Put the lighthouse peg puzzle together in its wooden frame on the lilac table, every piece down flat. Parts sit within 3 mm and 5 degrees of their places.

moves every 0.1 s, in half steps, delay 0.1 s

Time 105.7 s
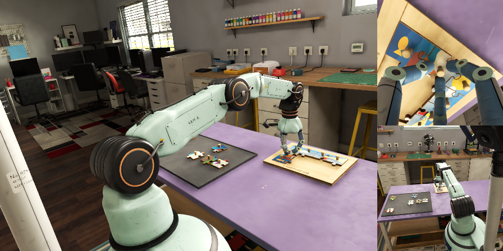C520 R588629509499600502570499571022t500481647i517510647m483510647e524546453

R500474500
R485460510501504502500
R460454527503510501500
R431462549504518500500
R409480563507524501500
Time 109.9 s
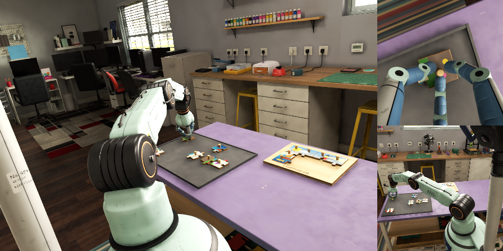C520 R482629585502595533597505478015t500485647i513508647m486508647e467548481

Rt500505500i495497500m504497500
Rt500503500i498499500m502499500
Rt500503498i496498497m504498497
Rt500506496i493496495m507496495
R500492500
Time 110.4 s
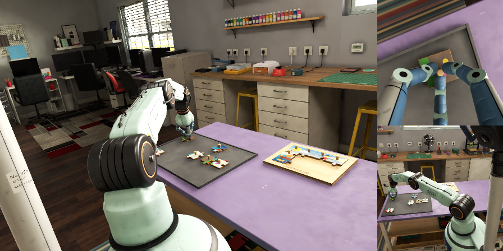C520 R482629585502595533597505478009t500488647i510506647m489507647e467548481

R500474500t500505497
R512456489500492500500m506496497
R534442469500478500500
R559448445498460501500
R581474425498442501500
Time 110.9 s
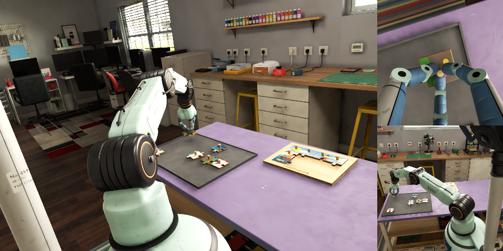C520 R487618581498594533599505490008t500488646i510506646m489506646e469538479

R596494415497432499500
R599500413497428499500
R598500411497428499500
R598500411497428499500
R597500412497428499500
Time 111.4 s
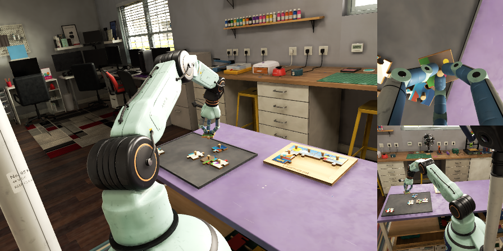C520 R512616557480595524586505551008t500488646i510506646m489506646e485525470

R597502412497428499500
R598504411497428499500
R598502411499428498500
R598502411498428496500
R595502413498428496500
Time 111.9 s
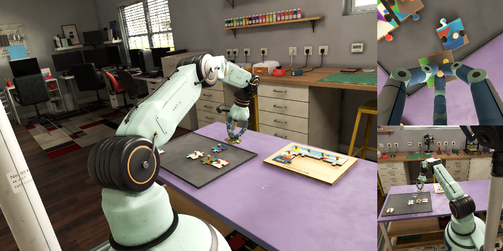C520 R538616533471595507535504593008t500488646i510506646m489506646e503529464

R597502412496428497500
R597502412496428497500
R596502410499428498500
R594502411499428498500
R594502411498430496500
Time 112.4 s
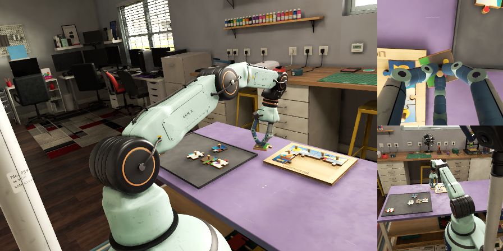C520 R564616508474596488469504595008t500488646i510506646m489506646e517539457

R594502411498430496500
R595502413501428497500
R596502410501428497500
R592502412500428496500
R588502417498428496500
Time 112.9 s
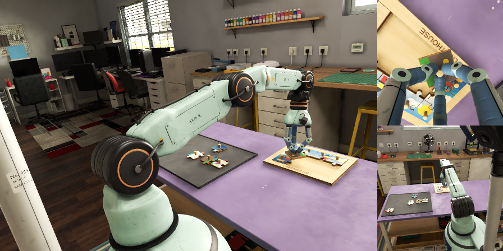C520 R589617484488596476417503555008t500488646i510506646m489506646e527543449

R574512430499436498500
R559530448499450498500
R539536467501468497500i495495497m507497497
R517534485501486497500
R504524495
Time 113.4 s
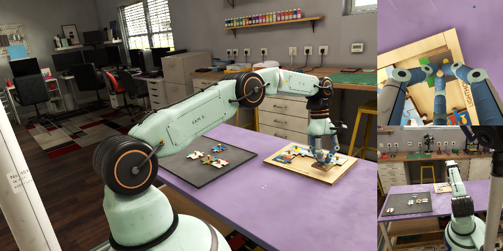C520 R605622469500597474401504513008t500488646i510505646m489507646e532542442

hold
R501502502499500498500
hold
hold
R498502501500506496500
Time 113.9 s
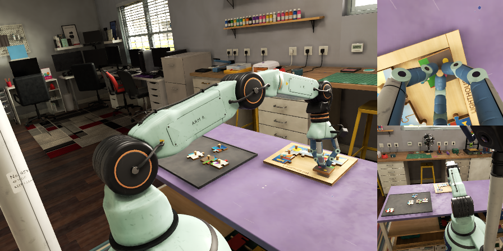C520 R605625469501596474401505512008t500488646i510505646m489507646e532542442

R496504500498510492500t500505498i494497497m506496497
R498504501
R500504500499502498500
R502506499
R500506500
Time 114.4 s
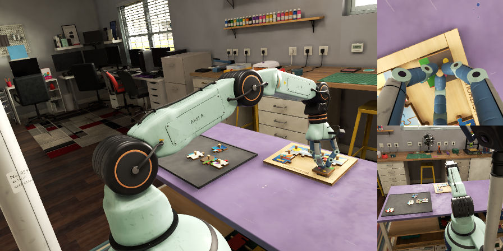C520 R605626469504596473402509517008t500488646i510505646m489507646e531541442

R500508500
R500510500
R499510498
R499508498
R499506498
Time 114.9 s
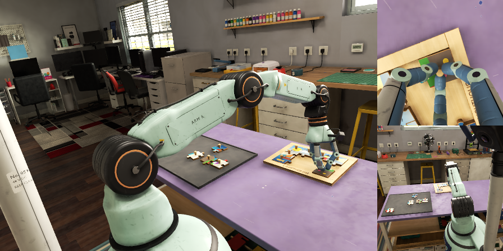C520 R605628469504596473402509517008t500488646i510505646m489507646e531542443

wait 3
R500502500t500502499i497499498m503498498
Rt500499500i499500500m501500500
Rt500498500i502501500m498501500
Rt500496500i504502500m496502500
Rt500494500i505503500m494503500
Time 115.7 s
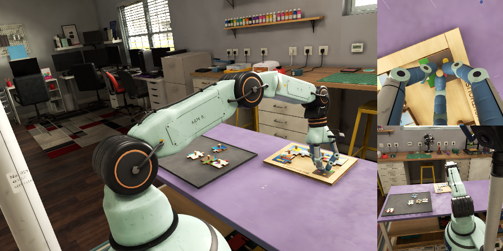C520 R605629469504596473402509517011t500486647i512506646m488507646e531542443

hold
hold
Rm496502501
R500494500i501501500
R500482500
R490466503501508497500m499500501
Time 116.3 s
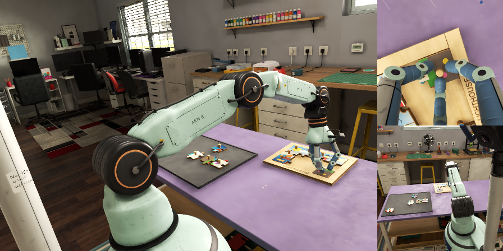C520 R605628469504596473402509517022t500481647i516509646m483510646e531541443

R473454509502520495500m501499500
R448456522504534491500m502499500
R418476533507550487500
R399490540509560486500
R396498542509562486500
